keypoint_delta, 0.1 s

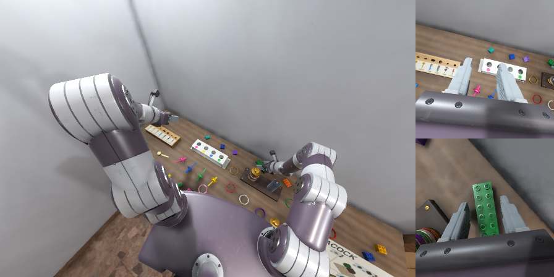R 373 875 420, -23 84 50, 91 1 42, 52. L -177 484 490, 35 70 62, 87 1 -50, 43. Base. Camera 902, 0 80 60, 100 0 0

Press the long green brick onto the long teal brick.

R500503499500500502500499501 L500500499500500501500500501 B500500500
